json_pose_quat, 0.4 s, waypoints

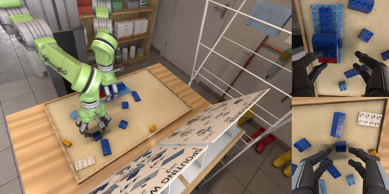R 579 -100 896, 0 0 -100, -2 -100 0, 41, tips 18 -29 147, 18 29 147, -18 29 147, -18 -29 147. L 440 24 910, -4 1 -100, 100 -1 -4, 78, tips 18 44 146, 18 -50 141, -18 -43 146, -18 43 146. Base. Camera 921 -207 1448, -48 51 -71, 61 78 15
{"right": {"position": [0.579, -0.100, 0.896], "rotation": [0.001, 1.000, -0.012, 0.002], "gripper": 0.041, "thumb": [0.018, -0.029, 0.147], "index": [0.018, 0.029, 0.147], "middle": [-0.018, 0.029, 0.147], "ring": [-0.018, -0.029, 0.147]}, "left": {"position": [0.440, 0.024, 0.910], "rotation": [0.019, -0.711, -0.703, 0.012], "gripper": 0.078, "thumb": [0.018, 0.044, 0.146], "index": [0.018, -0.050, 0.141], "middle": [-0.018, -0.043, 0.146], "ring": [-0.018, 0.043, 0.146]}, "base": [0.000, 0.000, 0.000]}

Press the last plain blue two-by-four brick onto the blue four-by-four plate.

{"right": {"position": [0.581, -0.101, 0.895], "rotation": [0.001, 1.000, -0.012, 0.001], "gripper": 0.042}, "left": {"position": [0.440, 0.025, 0.920], "rotation": [-0.002, -0.710, -0.705, 0.001], "gripper": 0.063, "thumb": [0.018, 0.045, 0.146], "index": [0.018, -0.035, 0.151]}}
